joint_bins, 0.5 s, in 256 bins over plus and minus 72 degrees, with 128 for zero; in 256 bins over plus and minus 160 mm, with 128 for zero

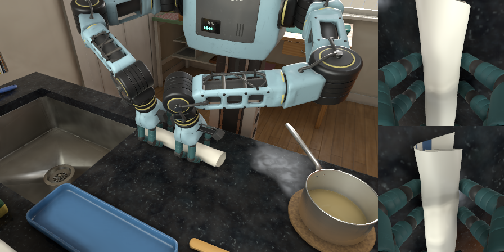R joints 85 26 -102 91 103 -83 -114, 395 -68 26, -34 1 -94, -94 4 34, 36, tips 19 -26 131, 19 26 131, -19 26 131, -19 -26 131. L joints 74 22 -89 87 93 -94 -118, 401 56 26, -35 2 -94, 94 -4 -35, 37, tips 18 26 131, 19 -27 131, -19 -27 131, -19 27 131. Torso joints 766. Base. Camera 881 293 485, -71 -39 -58, -48 88 1

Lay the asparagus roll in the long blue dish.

128 127 128 126 128 128 127 46 128 133 126 128 121 126 128 121 126 128 135 126 128 127 128 126 128 128 127 44 128 122 127 128 136 126 128 136 126 128 120 126 128 128 128 128
